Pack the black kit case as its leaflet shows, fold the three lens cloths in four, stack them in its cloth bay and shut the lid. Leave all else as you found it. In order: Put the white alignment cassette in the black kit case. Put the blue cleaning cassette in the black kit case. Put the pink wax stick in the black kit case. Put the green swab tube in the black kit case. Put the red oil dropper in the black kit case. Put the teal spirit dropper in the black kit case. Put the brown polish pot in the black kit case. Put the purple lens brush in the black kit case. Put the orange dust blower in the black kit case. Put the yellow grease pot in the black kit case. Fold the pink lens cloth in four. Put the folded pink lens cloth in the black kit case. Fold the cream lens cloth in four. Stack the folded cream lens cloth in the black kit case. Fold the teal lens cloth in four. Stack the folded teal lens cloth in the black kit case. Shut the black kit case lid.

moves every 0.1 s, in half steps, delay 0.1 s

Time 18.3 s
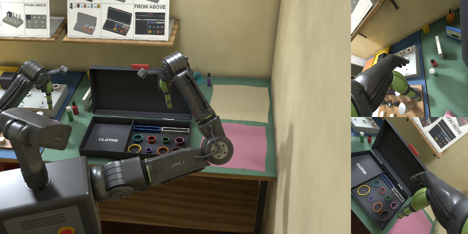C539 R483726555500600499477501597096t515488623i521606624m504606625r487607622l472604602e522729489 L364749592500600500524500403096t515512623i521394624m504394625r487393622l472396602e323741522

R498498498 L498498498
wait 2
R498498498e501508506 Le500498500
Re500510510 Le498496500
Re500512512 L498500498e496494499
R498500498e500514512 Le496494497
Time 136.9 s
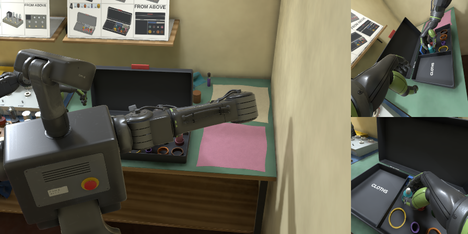C539 R453770560451587506501494600022t515528624i521566626m504565625r488560622l472562609e542701506 L395740566516599508413517454055t515488624i521418625m504418626r487418622l472415609e307702506

R498508498
R498508498
hold
hold
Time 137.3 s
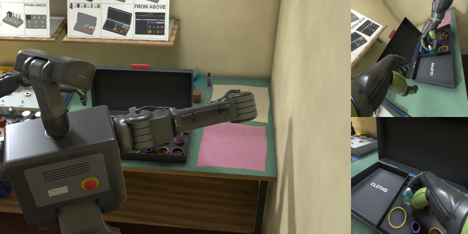C539 R453772559451587506501494600022t516528624i521566626m504565625r488560622l472562609e542702507 L395740566516599508413517454055t515488624i521418625m504418626r487418622l472415609e307702506

Rt501510498i499492498m500496499
Rt500503499i500497499m500499499
Rt500499500i500501500m500501500r500501500l500501500
Rt500497500i500503500m500503500r500504500l500504500
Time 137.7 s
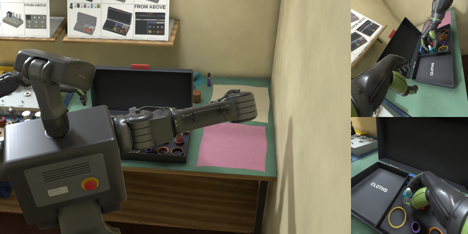C539 R453772559451587506501494600023t516527624i522566626m504565625r488560622l472562609e542702507 L395740566516599508413517454055t515488624i521418625m504418626r487418622l472415609e307702506

Rt500497500i500504500m500504500
Rr500503500l500503500
hold
Rt500499500m501500500r500503500l500503500
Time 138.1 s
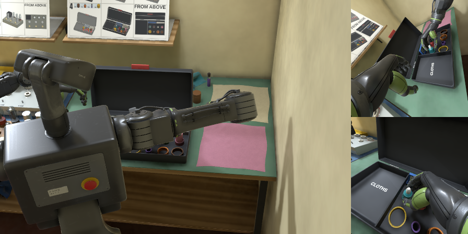C539 R453772559451587506502494600030t516524624i522570626m504569625r488564622l472565609e542702507 L395740566516599507413517454055t515488624i521418625m504418626r487418622l472415609e307702506

Rm500499500r500506500l500506500
Rl500506500
Ri500499500
hold
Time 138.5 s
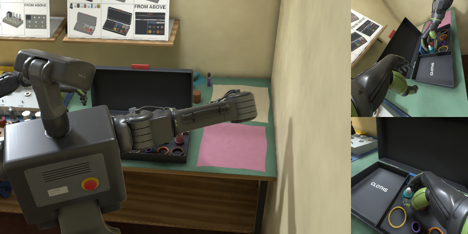C539 R453772559451587506501494600031t516524624i522570626m504568625r488569622l472571609e542702507 L395740566516599508413517454055t515488624i521418625m504418626r487418622l472415609e307702506

Rm500501500
hold
R498492498
R498486500
R498478500502498500500
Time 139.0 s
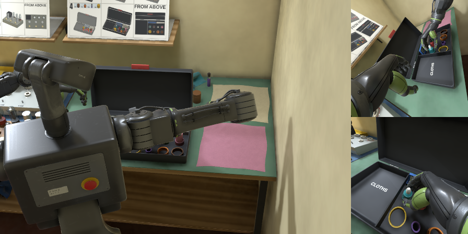C539 R453772559451587506501494600031t516524624i522569626m504569625r488570622l472572609e542702507 L395740566516599508413517454055t515488624i521418625m504418626r487418622l472415609e307702506

R498472500500496500500
R500464502498490498500t499500500i499500500
R499460506497484495500i499501500m500501501r500501500l501501500
R498456510497478493500
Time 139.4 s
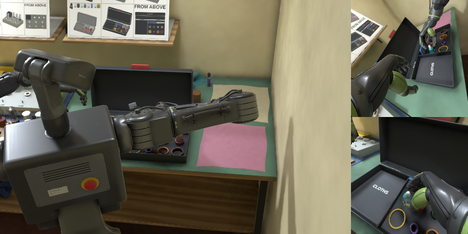C539 R453766560451587504498495600031t515524624i521569626m504569625r488570622l472572609e543700504 L395740566516599508413517454055t515488624i521418625m504418626r487418622l472415609e307702506

R498452512497472493500t500499500m500502500r500502500l500501500
R502452514497470493500i500501500m500501500l500501500
R510456514497470493500t500498500i500502500m500502500r500502500l500502500
R526462512499470492500
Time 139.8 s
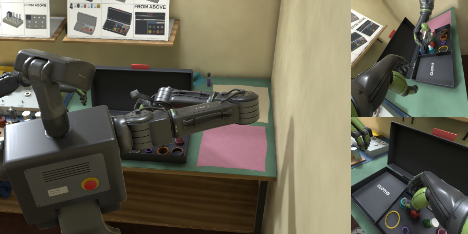C539 R453757563456589493479498598033t515523624i521570626m504571625r488572622l472573609e543699502 L395740566516599508413517454055t515488624i521418625m504418626r487418622l472415609e307702506

R543468509501472492500t500497500i500503500m500502500r500502500l500503500
R562478504504476490500i500502500l500502500e510496463
R575486498506478487500t500497500i500503500m500503500r500503500l500503500e511498455
R583490497508480487500e509498453
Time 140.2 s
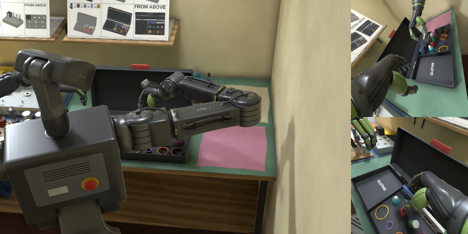C539 R462751565464592485460499592038t515521624i521573626m504573625r488574622l472576609e545697497 L395740566516598508413517454055t515488624i521418625m504418626r487418622l472415609e307703506

R587490498508480487500t500497500i500502500m500503500r500503500l500503500e507498455
R589494500508480485500
R587494500509480483500t500497500i500503500m500503500r500503500l500503500
R587494502511482483500
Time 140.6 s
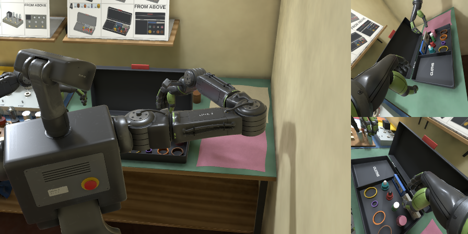C539 R482749565475596486447499585043t515518624i521576626m504576626r488577622l472579609e546697487 L395740566516598508413517454055t515488624i521418625m504418626r487418622l472415609e307702506

R588498504513482484500t500497500i500503500m500503500r500503500l500503500
R588500504513482484500
R586502506513482484500t501497500i500503500m500502500r500503500l500502500
R583502511515480484500r500502500
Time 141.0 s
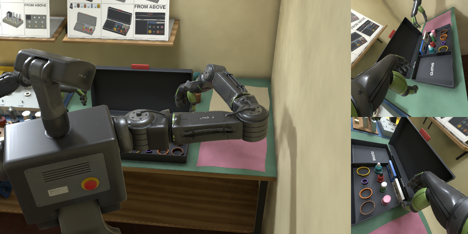C539 R502749567487599491436499577049t514515624i521579626m504579626r488580622l472582609e546697482 L395740566516599508413517454055t515488624i521418625m504418626r487418622l472415609e307702506

R576502518515480484500t500498500m500502500r500502500l500502500
R561504534515478484500
R546506552514476486500t500499500i500501500
R534510568514476488500t500499500
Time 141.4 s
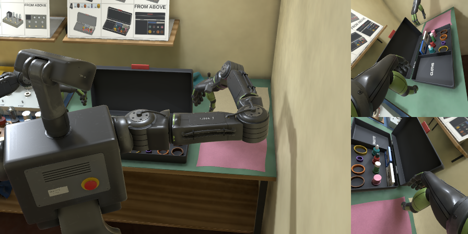C539 R519750571499600501425499566053t515513624i521581626m504581626r488582622l472584609e546698483 L395740566516598508413517454055t515488624i521418625m504418626r487418622l472415609e307702506

R524510579514474490500t500499500
R519510584516474490500
R515510583516474490500
R504512580514474490500
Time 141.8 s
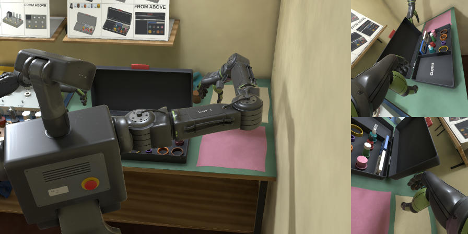C539 R525753589505599511414498551055t515512624i521582626m504582626r488582622l472584609e544699499 L395740566515599508413517454055t515488624i521418625m504418626r487418622l472415609e307702506

R492516578513476492500
R476520575513478494500
R464520571513480494500
R457520566513484494500e458508570
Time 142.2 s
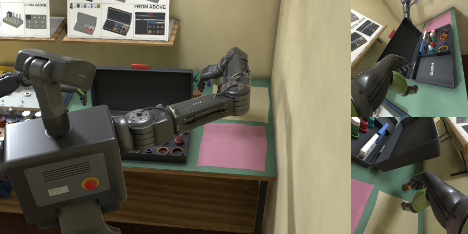C539 R524757606507597522406499534055t515512624i521582626m504582626r488582622l472584609e537700517 L395740566515599508413517454055t515488624i521418625m504418626r487418622l472415609e307702506

R456520558511486496500e456508562
R463518545509490497500e461510553
R469516531504494499500
R479510517
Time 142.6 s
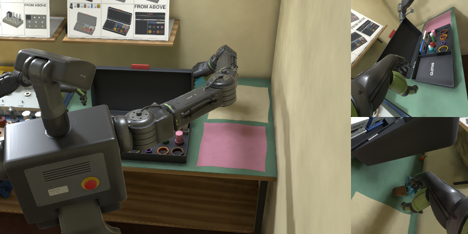C539 R516762620507595529403500523055t515512624i521582626m504582626r488582622l472584609e528702531 L395740566516599508413517454055t515488624i521418625m504418626r487418622l472415609e307702506

R487504506
hold
hold
R498496498
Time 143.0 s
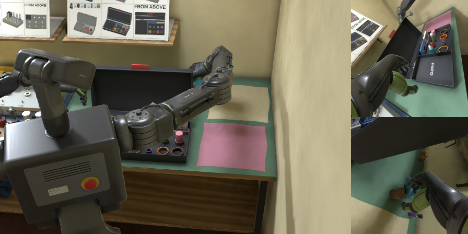C539 R513764623507595530402500522055t515512624i521582626m504582626r488582622l472584609e526703534 L395740566515599508413517454055t515488624i521418625m504418626r487418622l472415609e307702506

hold
R498498498
R499500496
R497502493
R497508491
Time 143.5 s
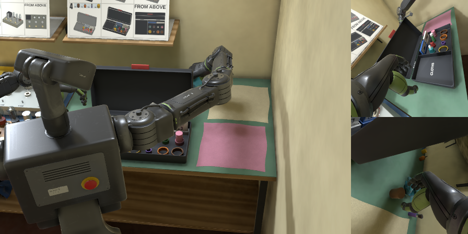C539 R513765623507595530402500522055t515512624i521582626m504582626r488582622l472584609e525703534 L395740566516599508413517454055t515488624i521418625m504418626r487418622l472415609e307702506

R497512491t500502500i500499500m500499500r500499500l500499500
R497516491t500501500
R497520491r500498500l500498500
R497520493t500505500i500497500m500498500
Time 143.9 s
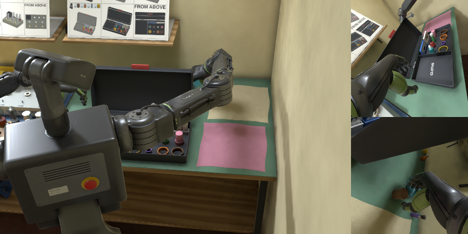C539 R512768622507595530403500522053t515513624i521581626m504581626r488582622l472584609e526704533 L395740566516599508413517454055t515488624i521418625m504418626r487418622l472415609e307702506

R497516495t500501500i500500499m500499500
R497510495500498498500t500505500i500498500m500498500
R498506498t500499500i501500500m500499500
Ri500499500
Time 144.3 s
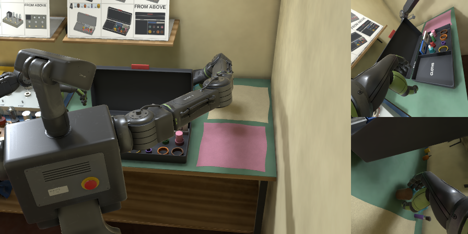C539 R512772621507595530402500522049t515515624i521580625m504580626r488580622l472582609e526706533 L395740566516599507413517454055t515488624i521418625m504418626r487418622l472415609e307702506

hold
Rm500501500
hold
Rt500505500i500495500m500494500r500495500l500496500
Rm500494500
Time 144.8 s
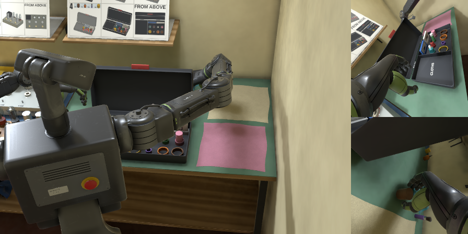C539 R512773621507595530402500521050t515515624i521579625m504579626r488580622l472582609e526706533 L395740566516599508413517454055t515488624i521418625m504418626r487418622l472415609e307702506

Rm500494500r500495500l500496500
Rt500504500i500495500m500494500r500495500l500496500
Rt500504500m500494500r500495500l500496500
Rt500504500i500496500m500494500r500495500l500496500
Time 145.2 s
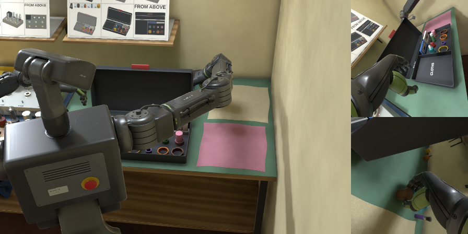C539 R512773621507595530402500521037t515520624i521572625m504571626r488573622l472576609e526706533 L395740566516599508413517454055t515488624i521418625m504418626r487418622l472415609e307702506

Rt500501500i500496500m500499499r500495500l500496500
Rt500499500i500495500r500495500l500496500
Rt500504499i500499500m500497499r500494500l500492500
Rt501513497i500497499m501495499
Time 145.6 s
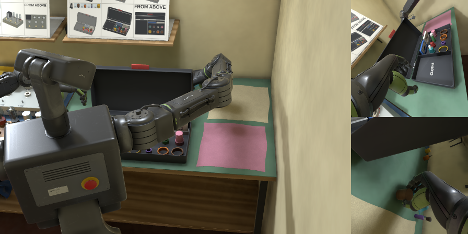C539 R512773621507595530402500521035t515520625i521569626m504570625r488567622l472571609e526706533 L395740566516599508413517454055t515488624i521418625m504418626r487418622l472415609e307702506

Rt501517496i500495498m501494499
Rt501515497
Ri500493498
Rm500493498
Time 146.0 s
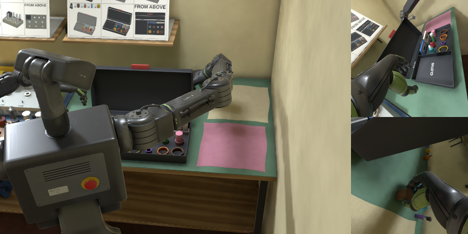C539 R512773621507595530402500521032t516523624i521570625m504570626r488564622l472566609e526706533 L395740566516599508413517454055t515488624i521418625m504418626r487418622l472415609e307702506

hold
hold
R499494496
R501490494
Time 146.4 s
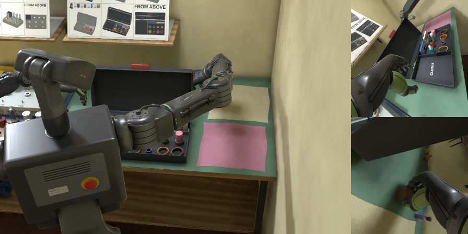C539 R512773621507595530402500521032t516523624i521569625m504569626r488564622l472566609e526706533 L395740566516599508413517454055t515488624i521418625m504418626r487418622l472415609e307702506

R507482493
R512474490
R523468481502498500500
R537466473
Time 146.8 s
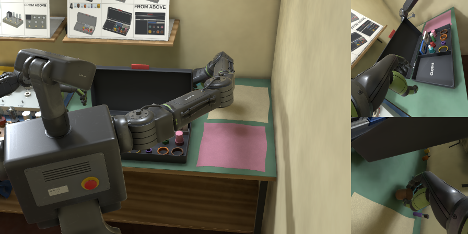C539 R514769620507595530402500521032t516523624i521569625m504569626r488564622l472566609e527705532 L395740566516599507413517454055t515488624i521418625m504418626r487418622l472415609e307702506

R550464463500496500500
R556464456500492502500
R549466445500490500500
R534472437500486500500
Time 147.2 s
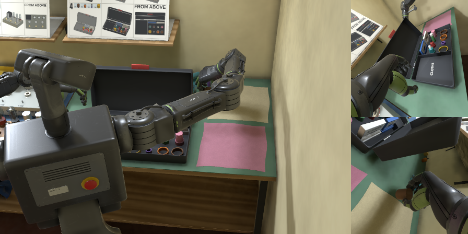C539 R525762612505595531401500517032t516523624i521569625m504569626r488564622l472566609e532703526 L395740566516599508413517454055t515488624i521418625m504418626r487418622l472415609e307702506

R518476426500482500500
R507480418500478500500
R500482413500476500500t500514497i499493499
R494484412500476500500t501516496i499492498m500492497
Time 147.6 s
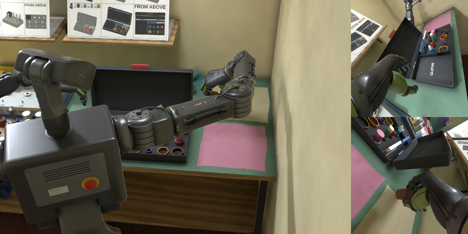C539 R529758596501595532400500503032t516523624i521569625m504569626r488563622l472566609e539700513 L395740566516599508413517454055t515488624i521418625m504418626r487418622l472415609e307702506

R489484413500474500500t501518496i499491498
R485484415498474500500t501519495i500490498m500491497
R477486415498472500500e513500445 Le502500500
R470488418500472500500e513502445
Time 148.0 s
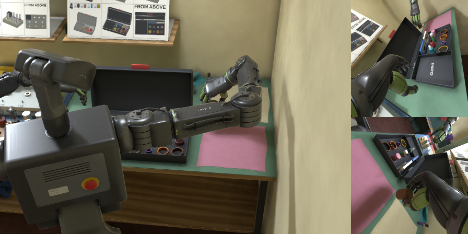C539 R526755578495595531401500484031t516523624i521569625m503569625r488563622l472566609e544698499 L395740566516599507413517454055t515488624i521418625m504418626r487418622l472415609e307702506

R466488420500470500500e510500451
R464488419498470500500e507498455
R462490421498470500500
R459492425500472502500
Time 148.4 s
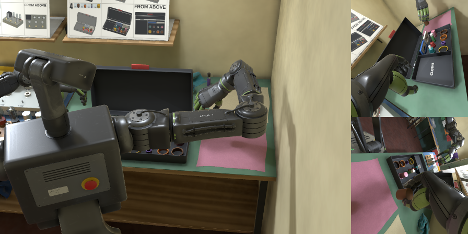C539 R519753561489595529407500463031t516523624i521569625m503569625r488563622l472566609e546698487 L395740566516599507413517454055t515488624i521418625m504418626r487418622l472415609e307702506

R452494432500474502500
R443498440500474500500
R433502449500476500500t500516497i499492498m501492497
R428506456500478502500t500512498i499494499
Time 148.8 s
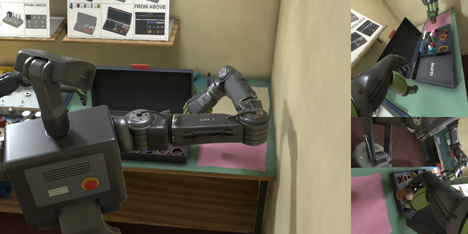C539 R508752547483595527416500445031t516523624i521569625m503569625r488563622l472566609e546697479 L395740566516599507413517454055t515488624i521418625m504418626r487418622l472415609e307702506

R431512463498482502500
R440514470500484502500t500514497
R455518477500488502500m500493498
R470522483500492500500t500515497i500494498
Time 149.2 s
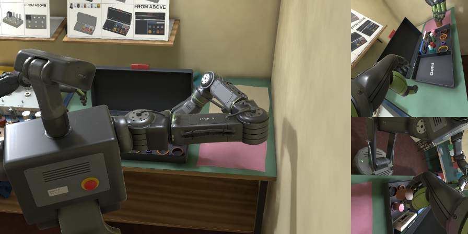C539 R494755540479595524424499435032t516522624i521569625m504569625r488563622l472566609e546697479 L395740566516599507413517454055t515488624i521418625m504418626r487418622l472415609e307702506

R483526491
R493528495
R496526497t500513497
R496522497
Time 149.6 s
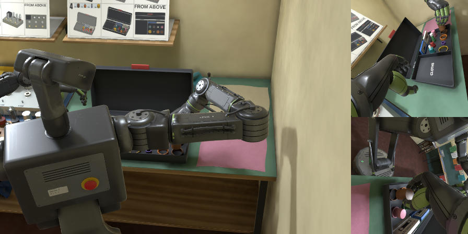C539 R491762538478595523426499433031t515523624i521569625m503569625r488563622l472566609e546696481 L395740566515599508413517454055t515488624i521418625m504418626r487418622l472415609e307702506

R496516497
R498508498
R500502498
hold
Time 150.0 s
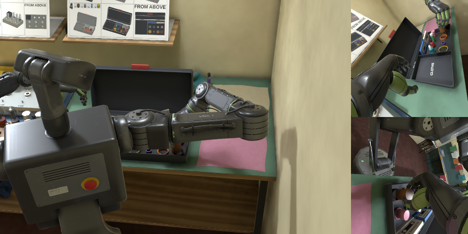C539 R491765538478595523426499433031t515523624i521569625m503569625r488563622l472566609e546696482 L395740566516599508413517454055t515488624i521418625m504418626r487418622l472415609e307702506

R498498498
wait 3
R501498496
R505500495502500500500
R505502495
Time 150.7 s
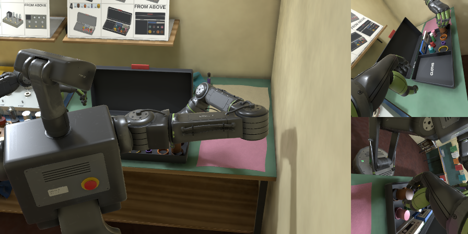C539 R491765538478595523426499433031t515523624i521569625m503569625r488563622l472566609e546696482 L395740566516599508413517454055t515488624i521418625m504418626r487418622l472415609e307702506

R503502496
R500502498
R498504498
R498506498
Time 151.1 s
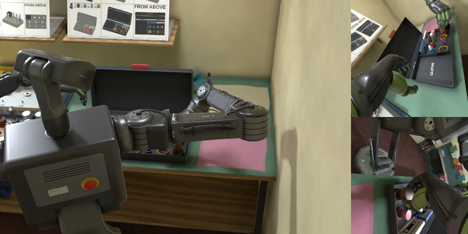C539 R492766538478595524426500433031t515523624i521569625m503569625r488563622l472566609e546696481 L395740566516599508413517454055t515488624i521418625m504418626r487418622l472415609e307702506

R498506498
R498506498t499513497
R498508500
R500508500
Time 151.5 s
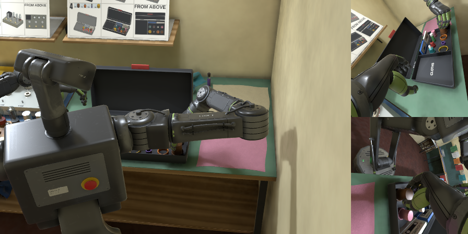C539 R492768538478595524426500433031t515522624i521569625m503569625r488563622l472566609e546696482 L395740566516599508413517454055t515488624i521418625m504418626r487418622l472415609e307702506

R500508498
R498508498
R498508498
R498504498
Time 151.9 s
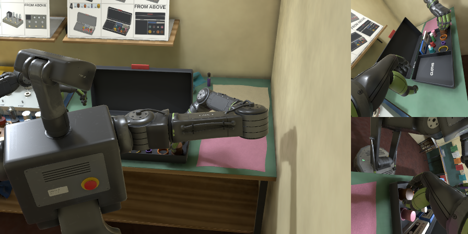C539 R492771538478595524426500433031t515522624i521569625m503569625r488563622l472566609e546696483 L395740566516599508413517454055t515488624i521418625m504418626r487418622l472415609e307702506

hold
Rt501516497m501492497
Rt501518496i500493499m501491497
Rt502520495i500492498
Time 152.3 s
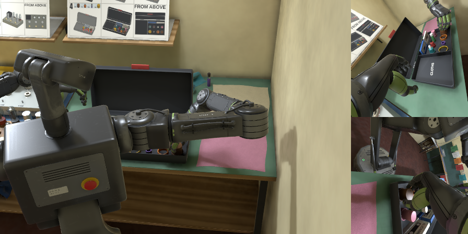C539 R492771538478595524426500433031t514523624i521569625m504569625r488563622l472566609e546696483 L395740566516598508413517454055t515488624i521418625m504418626r487418622l472415609e307702506

R498500498t501510498i500496499m500495498
Rt500499500i499500500m499500500
Rt500497500i500502500m500502500r500502500l500502500
Rt500496500i500504500m500504500r500505500l500505500
Rt500495500i500506500m500506500r500510500l500511500
Rt501497500m500505500r500510500l500511500
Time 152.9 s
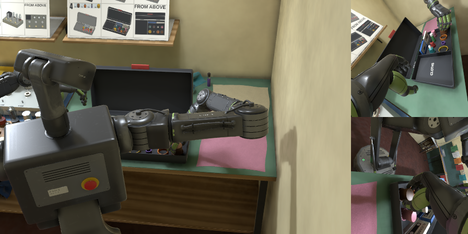C539 R492771538478595524426500433038t514519624i521572625m503572625r488567622l472569610e546696483 L395740566515599508413517454055t515488624i521418625m504418626r487418622l472415609e307702506

Rt501499500r500508500
hold
Rm501500500
hold
hold
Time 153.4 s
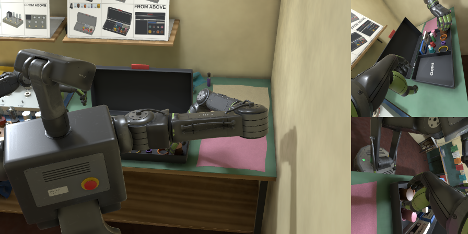C539 R492771538478595524426500433044t515517624i521576625m504576625r488576622l472578610e546696483 L395740566516599508413517454055t515488624i521418625m504418626r487418622l472415609e307702506

R500492498
R500484500
R502474500e502506488
R506468503500504500500m500499500
R518462511500510500500
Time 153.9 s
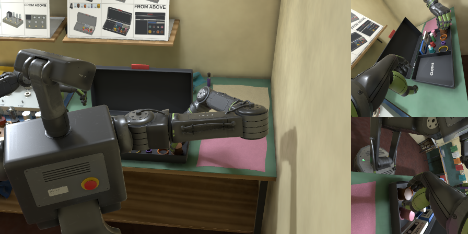C539 R492769538478595524426500433043t515518624i521576625m504576625r488576622l472578610e546697482 L395740566516599507413517454055t515488624i521418625m504418626r487418622l472415609e307702506

R533458519502516500500t500501500r500499500l501499500
R546458530504522501500t500506499i500498500m500499499
R555462537504526501500t500502500m500498500r500498500l500498500
R558470546504530503500t500505500i500498500m500498500
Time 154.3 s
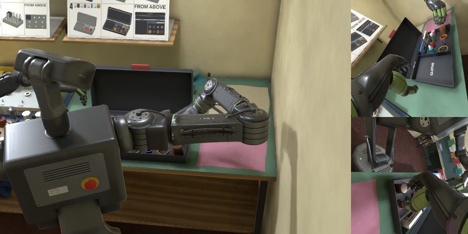C539 R499760543480594528419500442041t515519624i521575625m504575625r488576622l473578610e546697478 L395740566516599508413517454055t515488624i521418625m504418626r487418622l472415609e307702506

R557478552506530503500t500500501i500498500r500498500l500498500
R554484555510530504500t500504500
R551488559512530502500t500499500m500499500r500498500l500498500
R551492561510530502500
